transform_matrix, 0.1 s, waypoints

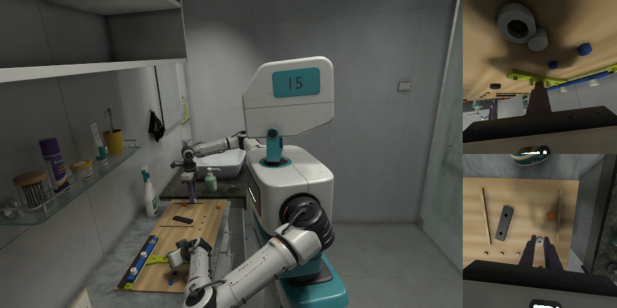R 363 -536 67, 0 -1 -100, -37 -93 0, 21. L 458 -149 35, 48 -69 -54, 82 57 0, 0. Base. Camera 296 804 765, -11 -94 -33, -99 13 -7
right matrix: 0.931 -0.366 0.004 0.363 -0.366 -0.931 -0.005 -0.536 0.006 0.003 -1.000 0.067; gripper: 0.021
left matrix: -0.307 0.821 0.482 0.458 0.447 0.571 -0.688 -0.149 -0.840 0.004 -0.542 0.035; gripper: 0.000
base: 0.000 0.000 0.000

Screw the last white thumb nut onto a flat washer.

right matrix: 0.955 -0.296 -0.004 0.372 -0.296 -0.955 -0.004 -0.524 -0.003 0.005 -1.000 0.097; gripper: 0.013
left matrix: -0.321 0.818 0.478 0.458 0.459 0.575 -0.677 -0.147 -0.829 0.002 -0.560 0.027
